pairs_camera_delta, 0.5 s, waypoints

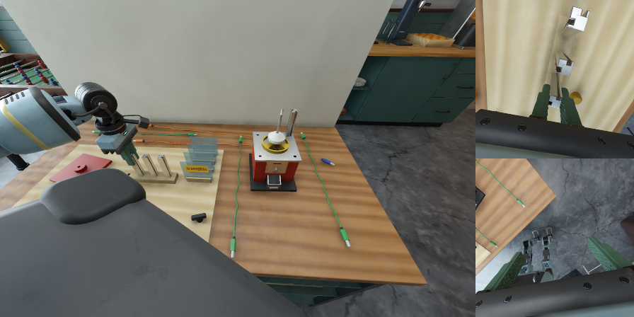R 393 69 94, -1 71 71, 85 38 -37, 110. L -349 2 576, 0 71 71, -5 71 -71, 18. Base. Head 32 45. Camera 520, 0 -70 -71

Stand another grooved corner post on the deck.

R: position x=+0 y=+0 z=+0 rotation rx=+0.1 ry=-0.3 rz=+0.0 | L: position x=+0 y=-13 z=-14 rotation rx=-0.1 ry=+0.7 rz=+0.0 grip=-18 | base forward=+0 left=+0 turn_left=+0.0 | head pan=-0.2 tilt=-0.4
